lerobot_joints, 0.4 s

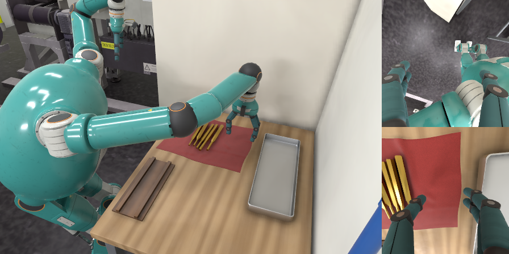R joints 122 40 -77 54 -82 96 -109, 644 -106 942, 0 0 -100, 87 -49 0, 73, tips 0 -47 152, 12 43 153, -12 43 152. L joints 104 128 -28 133 -30 113 -38, 197 328 1099, -11 -1 -99, 0 -100 1, 126, tips 0 75 145, 12 -74 147, -12 -74 147. Torso joints 383. Base. Camera 340 -891 1583, 12 79 -60, 99 -14 1
{"right_j1.pos": 121.7, "right_j2.pos": 40.1, "right_j3.pos": -77.1, "right_j4.pos": 54.4, "right_j5.pos": -82.4, "right_j6.pos": 95.8, "right_j7.pos": -109.0, "right_grip.pos": 58, "right_thumb_x.pos": 0.0, "right_thumb_y.pos": -47.2, "right_thumb_z.pos": 151.9, "right_index_x.pos": 11.5, "right_index_y.pos": 42.7, "right_index_z.pos": 152.5, "right_middle_x.pos": -11.5, "right_middle_y.pos": 43.2, "right_middle_z.pos": 152.4, "left_j1.pos": 103.6, "left_j2.pos": 128.1, "left_j3.pos": -28.2, "left_j4.pos": 133.5, "left_j5.pos": -30.0, "left_j6.pos": 112.8, "left_j7.pos": -38.4, "left_grip.pos": 100, "left_thumb_x.pos": 0.0, "left_thumb_y.pos": 75.1, "left_thumb_z.pos": 145.5, "left_index_x.pos": 11.5, "left_index_y.pos": -74.0, "left_index_z.pos": 146.6, "left_middle_x.pos": -11.5, "left_middle_y.pos": -74.0, "left_middle_z.pos": 146.6, "t1.pos": 383.5, "forward.pos": 0.0, "left.pos": 0.0, "turn_left.pos": 0.0}

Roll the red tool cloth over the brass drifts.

{"right_j1.pos": 121.7, "right_j2.pos": 40.0, "right_j3.pos": -77.1, "right_j4.pos": 54.4, "right_j5.pos": -82.4, "right_j6.pos": 95.8, "right_j7.pos": -109.0, "right_grip.pos": 41, "right_thumb_x.pos": 0.0, "right_thumb_y.pos": -34.9, "right_thumb_z.pos": 149.5, "right_index_x.pos": 11.5, "right_index_y.pos": 31.8, "right_index_z.pos": 150.0, "right_middle_x.pos": -11.5, "right_middle_y.pos": 31.2, "right_middle_z.pos": 149.8, "left_j1.pos": 103.6, "left_j2.pos": 128.1, "left_j3.pos": -28.2, "left_j4.pos": 133.5, "left_j5.pos": -30.0, "left_j6.pos": 112.8, "left_j7.pos": -38.4, "left_grip.pos": 100, "left_thumb_x.pos": 0.0, "left_thumb_y.pos": 75.1, "left_thumb_z.pos": 145.4, "left_index_x.pos": 11.5, "left_index_y.pos": -74.0, "left_index_z.pos": 146.6, "left_middle_x.pos": -11.5, "left_middle_y.pos": -74.0, "left_middle_z.pos": 146.6, "t1.pos": 383.5, "forward.pos": -0.1, "left.pos": 0.0, "turn_left.pos": 0.0}
